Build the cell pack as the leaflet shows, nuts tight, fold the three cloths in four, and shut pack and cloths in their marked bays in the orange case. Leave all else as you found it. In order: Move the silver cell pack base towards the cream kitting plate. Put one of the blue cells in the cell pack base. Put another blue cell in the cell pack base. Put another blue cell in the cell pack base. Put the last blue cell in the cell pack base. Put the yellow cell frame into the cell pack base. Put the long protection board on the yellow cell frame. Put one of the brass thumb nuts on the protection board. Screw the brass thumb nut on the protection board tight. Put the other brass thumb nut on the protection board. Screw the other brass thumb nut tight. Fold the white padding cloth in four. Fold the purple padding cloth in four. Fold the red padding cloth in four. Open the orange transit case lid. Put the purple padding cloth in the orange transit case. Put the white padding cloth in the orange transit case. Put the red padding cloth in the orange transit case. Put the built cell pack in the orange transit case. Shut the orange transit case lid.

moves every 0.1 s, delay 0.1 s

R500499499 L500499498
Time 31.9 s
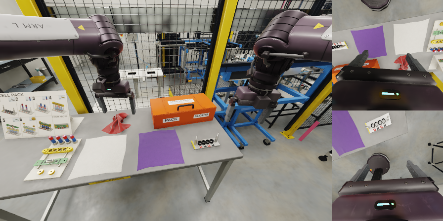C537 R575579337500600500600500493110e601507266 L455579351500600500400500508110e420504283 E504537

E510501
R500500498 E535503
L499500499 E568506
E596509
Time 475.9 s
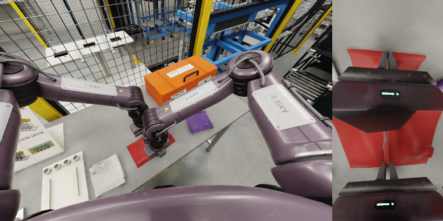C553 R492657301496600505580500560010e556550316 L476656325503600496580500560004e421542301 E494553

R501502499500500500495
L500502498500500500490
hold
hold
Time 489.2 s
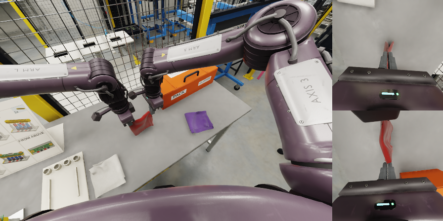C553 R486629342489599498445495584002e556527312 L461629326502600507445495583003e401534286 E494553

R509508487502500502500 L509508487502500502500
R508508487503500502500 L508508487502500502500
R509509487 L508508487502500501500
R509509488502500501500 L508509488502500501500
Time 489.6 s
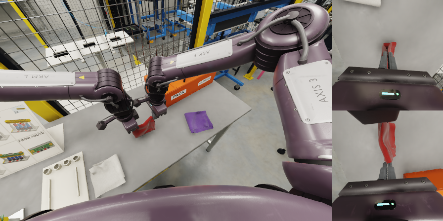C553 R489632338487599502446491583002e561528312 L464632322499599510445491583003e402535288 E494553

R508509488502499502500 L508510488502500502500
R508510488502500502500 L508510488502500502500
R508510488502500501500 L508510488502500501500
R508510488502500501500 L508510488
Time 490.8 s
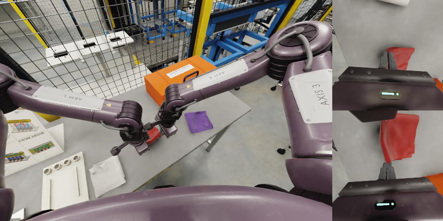C553 R498648323482598508446484583002e571535313 L473648307495599516446484582003e412544297 E494553

R506509490e509514501 L506510490
R506509491e508514501 L505509491
R505508491 L505507492
R504506493 L504506493
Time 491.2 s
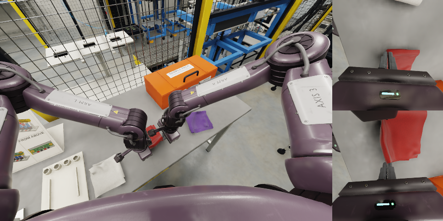C553 R501653319482598508446483583002e574541313 L476653303495598517446483582003e417547299 E494553

R503504495 L503505494
R501503497 L502502496
R501501498 L501501498
hold
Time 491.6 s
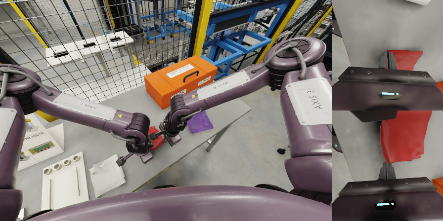C553 R502655317482598508446483583002e575542314 L477654301495598517446483582003e418549300 E494553

R500499499
hold
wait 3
R501499499501500500510 L500499498500500501508
R501499498501500500507 L500499498500500501510
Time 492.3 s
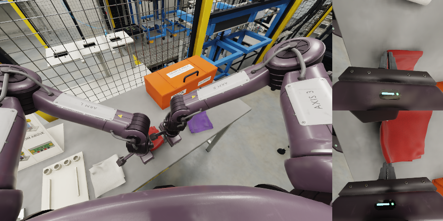C553 R502654317482598508446483583002e575542314 L477655301495598517446483582003e418549300 E494553

R501499497 L502499498500500500506
R502499496500500500516 L502499497500500500514
R502499496 L502499495
R503498495500500500513 L503498495500500500511
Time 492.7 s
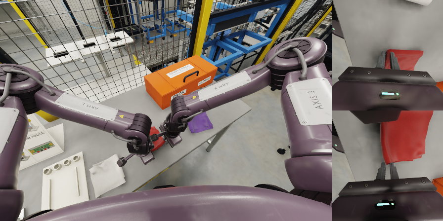C553 R503654316482598509446483582009e575542313 L478654300495598517446483582013e419549300 E494553

R503498495 L503498495
R503498495499500500503 L503498494500500500504
R504498494 L504498493499500499500
R504497493499500499500 L504497493
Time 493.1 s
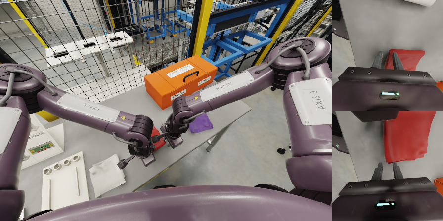C553 R505654314482598508446483583029e577541313 L479654298495599516446484583028e421549301 E494553

R504495493498500498500 L503495493498500498500
R504493494497500497500 L502493493497500498500
R505490496497500497500 L500490493497500498500
R505486498498500497500 L499487494497500498500
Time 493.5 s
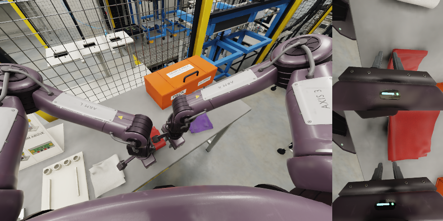C553 R506651312485599505446488583029e577540313 L480651295497599513446488583028e419549300 E494553

R506482501498500496500 L496482495496500498500
R505478504498500495500e495482497 L493477496495500499500
R504473507499500494500 L491473497495500500500
R505471509499500494500 L489472498496500500500
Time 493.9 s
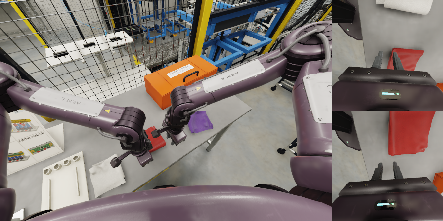C553 R509643313492600502445494583029e577534311 L478642294500600507445494584028e413544297 E494553

R505474508499500495500 L490474498496500500500e484480488
R504478506499500496500 L492477499496500500500e490478489
R503483504499500497500 L495484499e494481492
R502489503 L497490499499500500500e498488495
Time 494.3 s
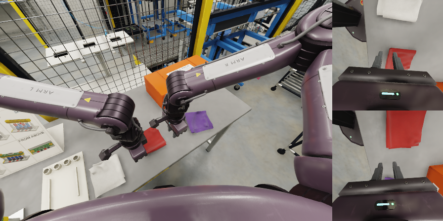C553 R511632317499600500445499584029e576526309 L474632294500600501445499584028e407535292 E494553

R501495501500500499500 Le500494498
L500498499
hold
hold
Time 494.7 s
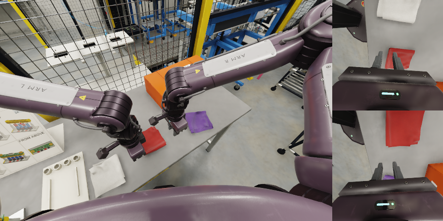C553 R511630318500600500445500584029e575525309 L473630293500600500445500584028e406532291 E494553

R503497498500501500503 L497498498500501500500
R507493498501503500505 L493495497500503500500
R512487497502506501500 L487490496500505500500
R517482496502508501508 L481486495500508500500
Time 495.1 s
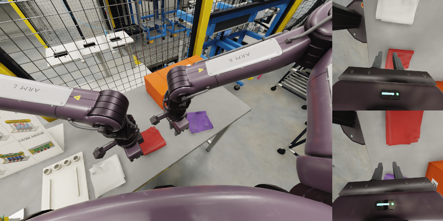C553 R513628317500600501448499585029e577524308 L471629293500600500448500586028e405531289 E494553

R522478495503510501500 L475483493500511500500
R526474494504512501503 L470480492500512500500e471490466
R527472494504512501500 L468479492500513500500e474485461
R527473495503512501503 L470479492500513501500e475493463
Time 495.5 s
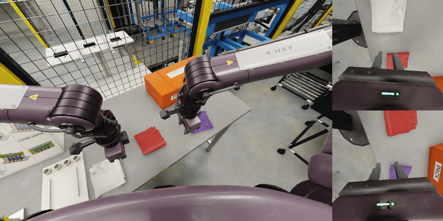C553 R523618316498600506462494592040e590520301 L459621290501600500463500593028e393528277 E494553

R524477495502511501500 L475482493500511500500e474521471
R521480496502509501500 L481487496499507500500e479532483
R516483497502507500500 L489494499e492518495
R510491498501504500500
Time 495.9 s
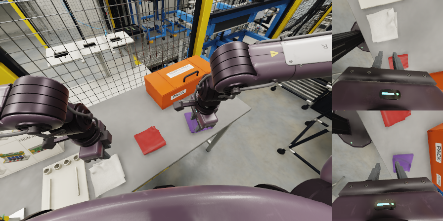C553 R534607314498599511479489597043e604518290 L449614289501600500477501597028e381534264 E494553

L500500500500500501500
hold
R500499499
B501499501
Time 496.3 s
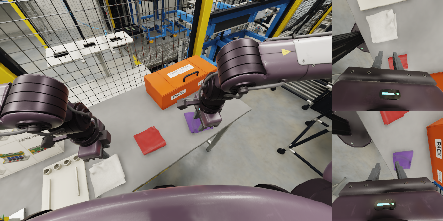C553 R534607314498599511480489597043e605518289 L449614289500600499477501597028e381534264 E494553

B504496504
B509489509
B515481516
B521474523
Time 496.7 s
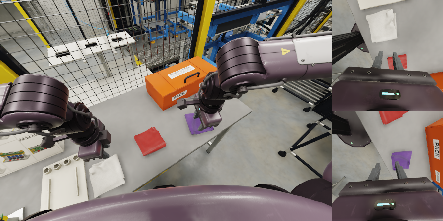C553 R535606315498599512479488597043e606518289 L449614290500600500477500597028e382534265 E494553

R504501501 L504499501 B527468528
B532463532
B537458537
B540455541
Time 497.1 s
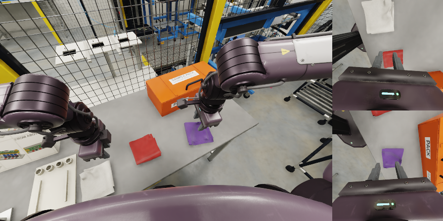C553 R535606315498599511480489597043e605518290 L449614289500600500477500597028e382534265 E494553

B542452543
B543450544
B544449545
B544450545
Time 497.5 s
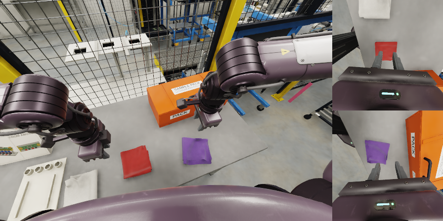C553 R534607314498599511479489597043e603518285 L449614289500600499477501597028e379534264 E494553

B543452543
B541454541
B538457539
L499500498 B533461535
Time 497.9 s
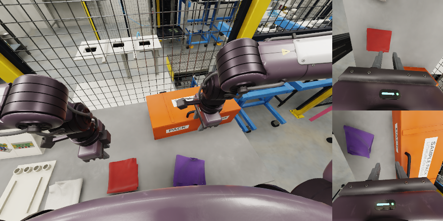C553 R534607314498599511479489597043e603518285 L449614289500600499477501597028e379534263 E494553

B528466530
B523473524
B518479518
B512486512
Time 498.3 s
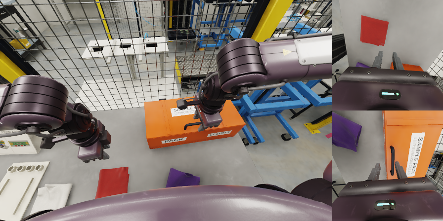C553 R534607313498599511479489597043e604518289 L448614288500600499477501597028e380534263 E494553

B505494506
hold
hold
hold
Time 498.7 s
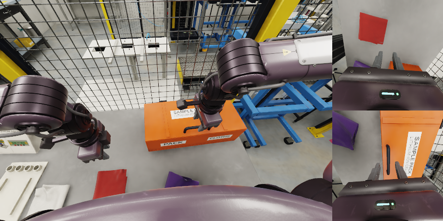C553 R535606314498599511479489597043e605518289 L449614288500600500477500597028e381534264 E494553

hold
hold
hold
hold
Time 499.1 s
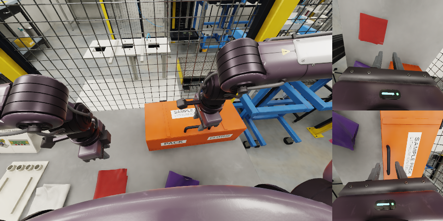C553 R535607314498599511479489597043e605518289 L449614289500600499477501597028e381534264 E494553

hold
hold
R501502500500501500500
R503505501501502500500
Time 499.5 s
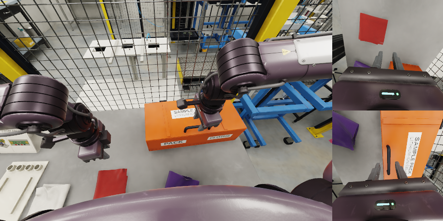C553 R535607314498599511480489597043e605518289 L449614289500600500477500597028e381534264 E494553

R504509502501503500500
R505512502501504501497
R505515502502504501500
R505516502502503500500
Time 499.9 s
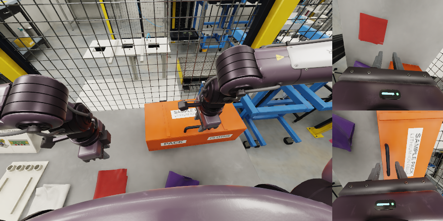C553 R537612315498599513485487598041e606521290 L449614289500600499477501597028e381534264 E494553

R503516502501502500500
R501515502
R500513501
R500511500
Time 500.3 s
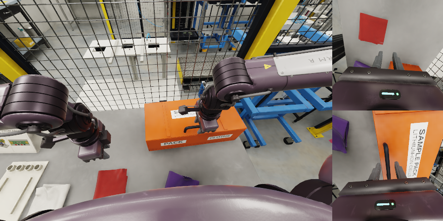C553 R537619317498599514487486598040e606524293 L449614289500600499477501597028e381534264 E494553

R500507500
R500504500
hold
hold
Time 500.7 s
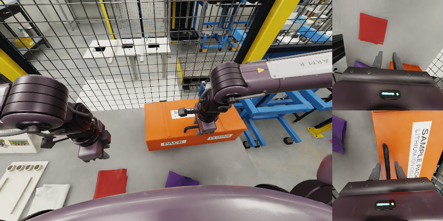C553 R537622317498599514487486598040e605525294 L449614289500600499477500597028e381534264 E494553

hold
R500499499500500500494
hold
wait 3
R501500498500500500494
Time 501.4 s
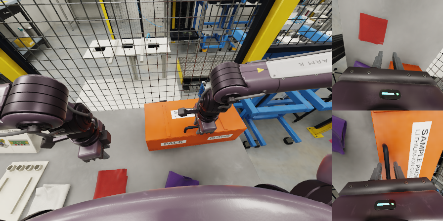C553 R537622317498599514487486598034e605525294 L449614289500600499477501597028e381534264 E494553

hold
R500499499500500500494
R500499499
R500500499500500500494
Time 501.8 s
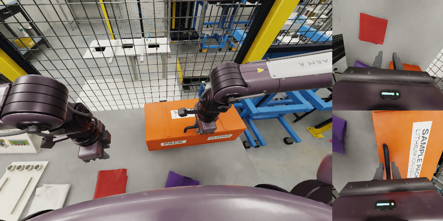C553 R537622317498599514487486598022e605525294 L449614289500600499477501597028e381534264 E494553

hold
R500499499500500500495
hold
R501499499501500500496
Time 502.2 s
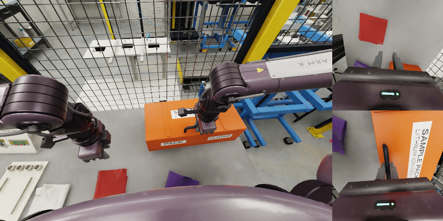C553 R537622317498599513487487598012e605525294 L449614289500600499477501597028e381534264 E494553

hold
R501499498500500500500
hold
hold
R500498499e498496500
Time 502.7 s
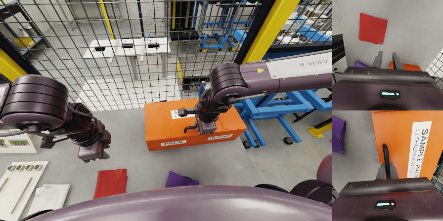C553 R537622317498599514487486598012e605526294 L449614289500600499477501597028e381534264 E494553

R500497499
R500494500
R500492500501500500500
R500488502502500500500
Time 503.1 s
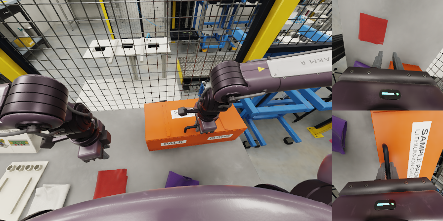C553 R537621317498599513487487598012e605524293 L449614289500600499477501597028e381534264 E494553

R500486502
R500484504502499500500
R500482505
R499480507503500501500
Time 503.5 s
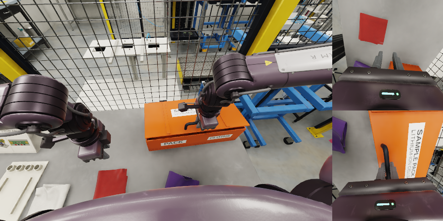C553 R537614319499599515487485598012e606522291 L449614289500600500477500597028e381534264 E494553

R499479509503500501500
R499479510
R499478512503499501500e499490494
R499480513
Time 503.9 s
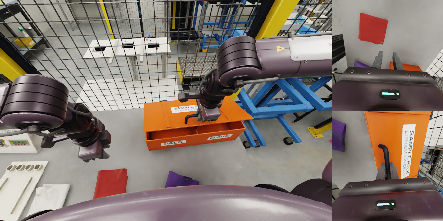C553 R536606323498598518488482598012e606520290 L449614289500600500477500597028e381534264 E494553

R498480514503500501500
R498481515503500501500e495489496
R498482516503499500500e493485495
R498483517503499500500e493488497
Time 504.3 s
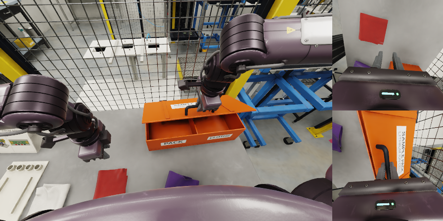C553 R536598329497598521488479597012e605515288 L449614289500600500477500597028e381534265 E494553

R498484518e494492499
R498485520502499501500
R498487520
R497489520
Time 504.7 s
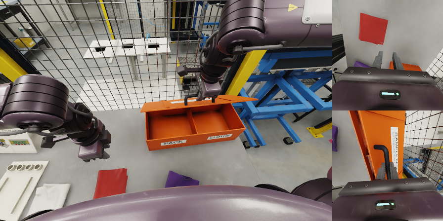C553 R535590336498597523488477597012e602510287 L449614289500600500477500597028e381534265 E494553

R497489521
R497490521
R497491521
R497493521
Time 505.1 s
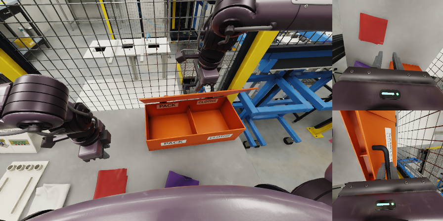C553 R533585346498597523488477597012e597508289 L449614289500600499477500597028e381534264 E494553

R497494521
R497494522e487496506
R497495522
R497496522499499500500
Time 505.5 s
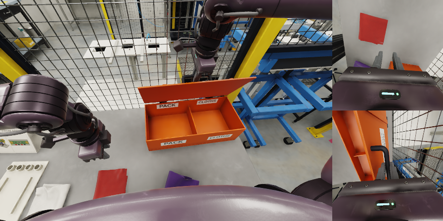C553 R532582354498597523488477596012e593507291 L449614289500600500477500597028e381534264 E494553

R497497522
R497498521499499500500
R497499520499499500500
R498500517499499500500
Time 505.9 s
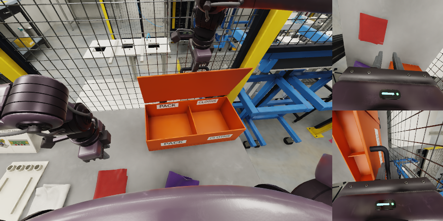C553 R531581364498598520488479597012e585507295 L449614289500600499477500597028e381534264 E494553

R498500513499499501500
R499500508499499501500
R499499505
hold
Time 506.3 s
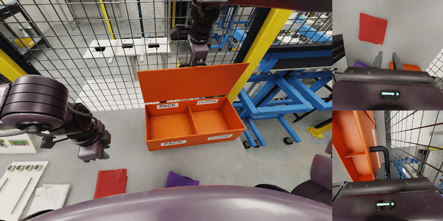C553 R530581369498598518488482598012e579508298 L449614289500600499477500597028e381534264 E494553

R500499500
R500499499
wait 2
R500499500
R500499502500499500500
R499500504499499500500
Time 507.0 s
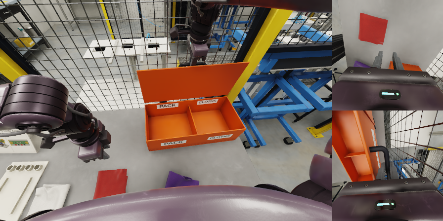C553 R530581370498598518488482598012e579508298 L449614289500600500477500597028e381534264 E494553

R499500506
R499501508
R498501509499499500500
R498502509
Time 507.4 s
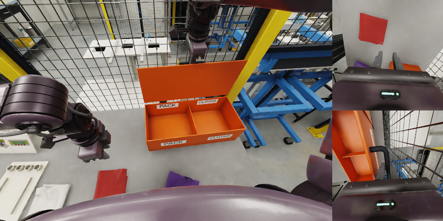C553 R530581373499599517488483598012e575508300 L449614289500600500477500597028e381534264 E494553

R498502509
R499502508499499501500
R499502507
R499501506
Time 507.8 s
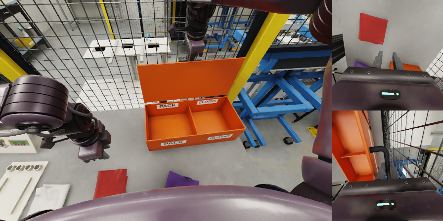C553 R529582378499599514488486598012e570510302 L449614289500600499477500597028e381534264 E494553

R499501505500499500500
R499501504
R499501504
hold
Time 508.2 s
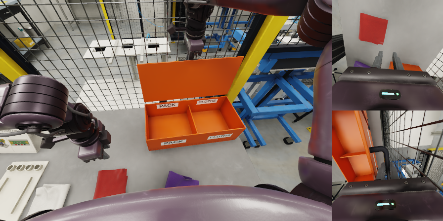C553 R529583380499599514488486598012e566511304 L449614289500600500477500597028e381534264 E494553

hold
hold
R500500500500499501510
hold
hold
